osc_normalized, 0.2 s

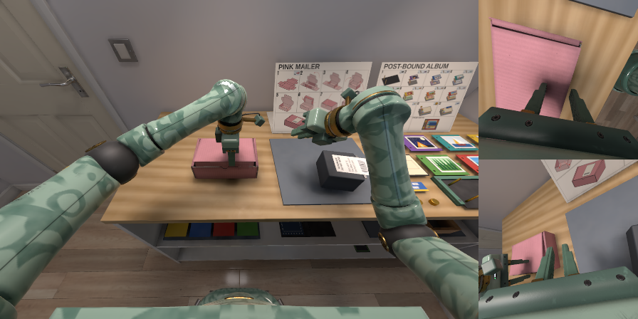R 537 -184 1035, 59 35 -73, 1 -90 -43, 16. L 517 23 953, 0 0 -100, -100 0 0, 44. Base. Head 0 49. Camera 151 0 1354, 66 0 -75, 0 -100 0

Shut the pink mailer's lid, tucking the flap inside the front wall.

[0.000, 0.000, 0.000, 0.000, 0.000, 0.000, 0.71, 0.004, -0.003, -0.039, -0.001, 0.144, 0.000, 0.20, 0.000, 0.000, 0.000, 0.000, 0.000]
